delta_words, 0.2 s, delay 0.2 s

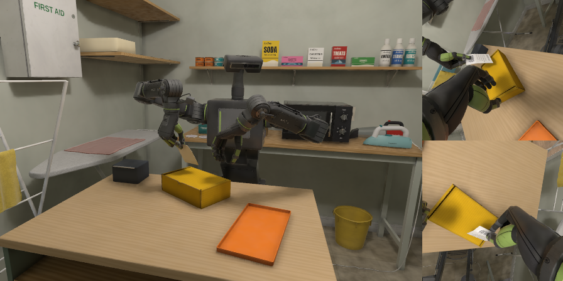R -115 256 1064, 39 80 45, -58 60 -55, 0, tips 15 38 124, 17 49 125, 6 44 64, -10 42 57, -22 41 52. L 62 283 983, -12 98 -12, 75 1 -66, 33, tips 15 -23 124, 21 -71 125, 4 -71 125, -13 -72 122, -28 -73 109. Base. Camera 445, 0 21 98, 100 -1 0

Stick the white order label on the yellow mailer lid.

R right 50 down 18 near 21 tipaway 2 cw 6t501508497i501494498m500500500r500500500l500500500 L down 1 near 1 tipaway 0 open 1t500500500i500500500m500500500l500500500 B500500500
